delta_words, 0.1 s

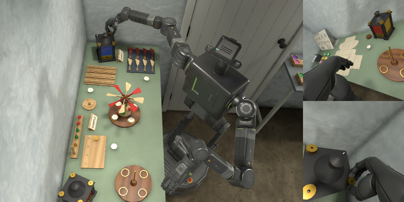R -158 1342 1534, 0 100 0, -92 0 40, 15, tips 14 32 124, 25 62 125, 5 62 124, -10 40 60, -21 40 55. L 223 1234 434, 0 100 0, 74 0 67, 96, tips 15 12 123, 21 -106 124, 4 -106 125, -13 -107 122, -28 -104 102. Base. Camera 1521, 8 81 57, 99 -10 0

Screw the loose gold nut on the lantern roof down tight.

R left 1 cw 21 close 15t503515495i498492497m500494498r500500498l500501498 L right 0 B500500500
